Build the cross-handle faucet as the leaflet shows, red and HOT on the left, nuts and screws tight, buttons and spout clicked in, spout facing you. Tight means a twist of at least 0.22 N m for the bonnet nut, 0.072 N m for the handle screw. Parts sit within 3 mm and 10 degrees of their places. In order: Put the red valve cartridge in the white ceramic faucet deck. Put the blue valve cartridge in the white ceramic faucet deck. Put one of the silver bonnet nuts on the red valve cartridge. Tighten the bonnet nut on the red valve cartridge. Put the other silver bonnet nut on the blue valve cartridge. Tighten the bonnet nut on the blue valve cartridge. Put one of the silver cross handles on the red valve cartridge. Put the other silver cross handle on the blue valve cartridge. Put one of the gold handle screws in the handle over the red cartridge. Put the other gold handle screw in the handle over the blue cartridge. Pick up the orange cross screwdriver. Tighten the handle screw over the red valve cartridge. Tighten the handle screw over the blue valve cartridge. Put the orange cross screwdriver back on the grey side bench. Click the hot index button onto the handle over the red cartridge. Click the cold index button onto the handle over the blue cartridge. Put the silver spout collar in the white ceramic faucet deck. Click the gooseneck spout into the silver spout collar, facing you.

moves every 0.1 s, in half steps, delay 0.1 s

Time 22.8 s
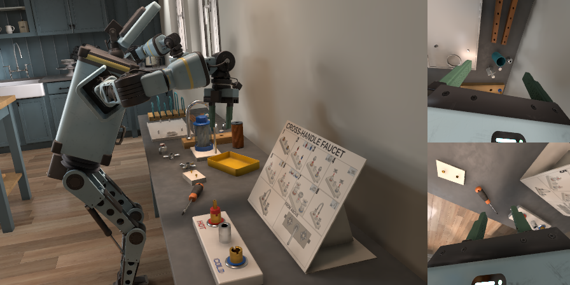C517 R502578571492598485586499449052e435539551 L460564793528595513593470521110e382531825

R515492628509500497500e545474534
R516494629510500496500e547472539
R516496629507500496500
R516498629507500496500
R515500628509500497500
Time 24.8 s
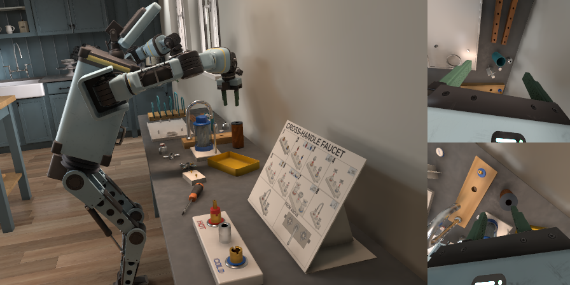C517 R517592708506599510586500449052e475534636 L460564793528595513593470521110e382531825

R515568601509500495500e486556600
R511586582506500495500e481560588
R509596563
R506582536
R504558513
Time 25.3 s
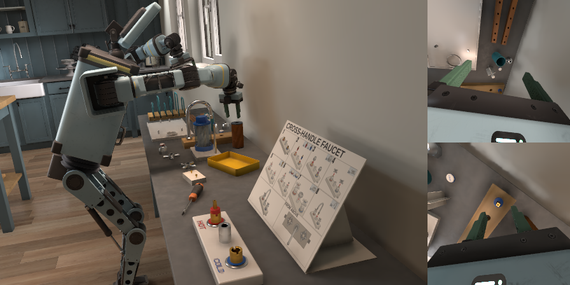C517 R519614729508599514586501449052e469551659 L460564793528595513593470521110e382531825

R506530500
R501510499501500499500
hold
hold
R503516500
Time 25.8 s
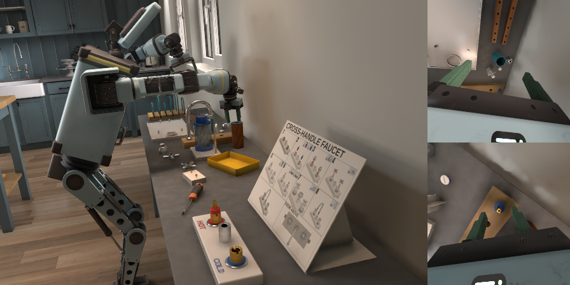C517 R519617729509598515586500449052e469553659 L460564793528595513593470521110e382531825

R503532500
R500542500
R500542500
R500538500
R500530500
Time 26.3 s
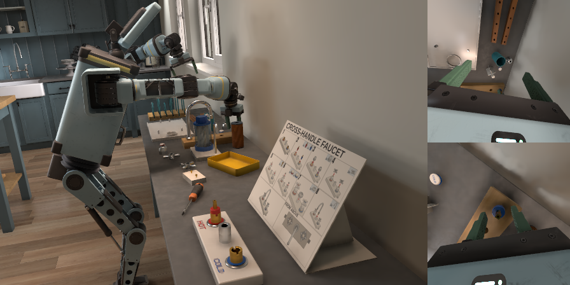C517 R520627729509599515586500449052e468560661 L460564793528595513593470521110e382531825

R500518500
hold
hold
R500500500500500500460
R500500500500500500460
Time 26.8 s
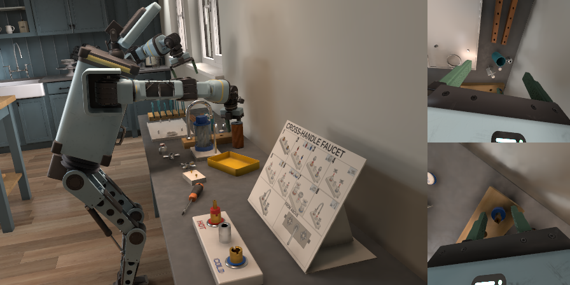C517 R520630729509598515586500449048e467561662 L460564793528595513593470521110e382531825

R500500500500500500460
R500500500500500500467
hold
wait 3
R500476500
R500450500
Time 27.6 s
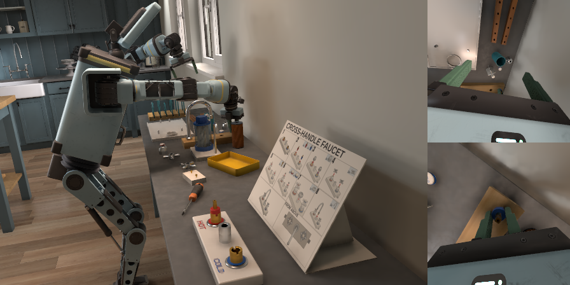C517 R519629729508599515586500449027e468560661 L460564793528595513593470521110e382531825

R502422493500502500500e515446478
R498408483500504500500e520432463
R496398460500510500500e526424437
R492402436500518503500e526424416
R492412415498522504500
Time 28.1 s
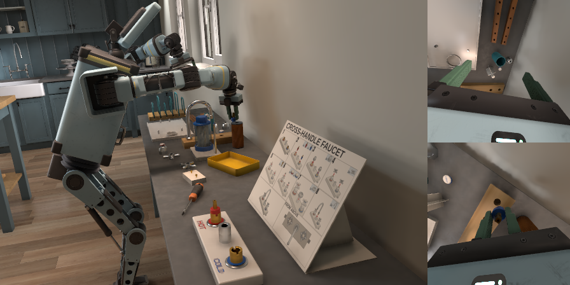C517 R519606723510598514583500444027e473542647 L460564793528595513593470521110e382531825

R488424402498522504500
R486436393498524504500
R484448386498524504500e498454390
R485456383497524503500e487460389
R485462381497524503500e483470393
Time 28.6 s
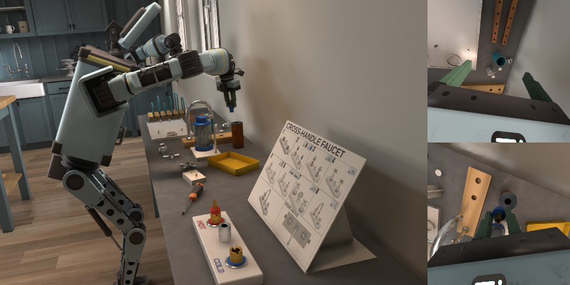C517 R515588695511599511569501427027e474528617 L460564793528595513593470521110e382531825

R485470378498524504500e476480392
R488470378500524503500e467480394
R485478375497522503500
R483478376499522501500
R483480376499524501500
